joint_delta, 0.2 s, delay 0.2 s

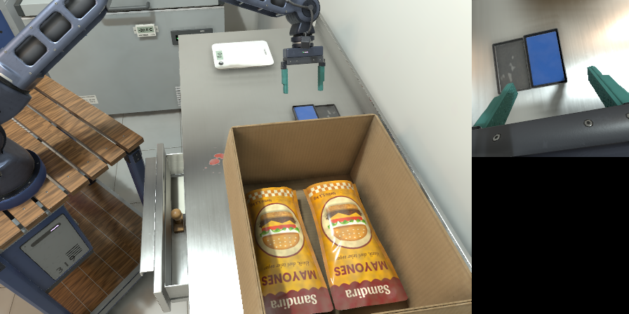R joints -81 59 -40 62 1 73 98, 668 650 982, 38 -38 -84, -69 -72 2, 100. Camera 1012 -146 1635, -39 52 -76, 79 61 0

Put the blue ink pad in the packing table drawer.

R502517495474500514520500
